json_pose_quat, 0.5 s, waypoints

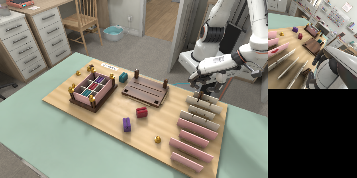R 355 340 91, 1 -1 -100, 76 -65 1, 16, tips 25 40 155, 25 93 156, 9 62 105, -14 57 94, -30 55 84. Camera 853 740 632, -25 -67 -70, -94 35 1
{"arm": {"position": [0.355, 0.340, 0.091], "rotation": [0.004, 0.907, 0.421, 0.001], "gripper": 0.016, "thumb": [0.025, 0.040, 0.155], "index": [0.025, 0.093, 0.156], "middle": [0.009, 0.062, 0.105], "ring": [-0.014, 0.057, 0.094], "little": [-0.030, 0.055, 0.084]}}

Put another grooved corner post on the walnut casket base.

{"arm": {"position": [0.354, 0.341, 0.056], "rotation": [0.001, 0.910, 0.415, -0.001], "thumb": [0.025, 0.041, 0.154], "ring": [-0.015, 0.057, 0.093], "little": [-0.030, 0.056, 0.084]}}
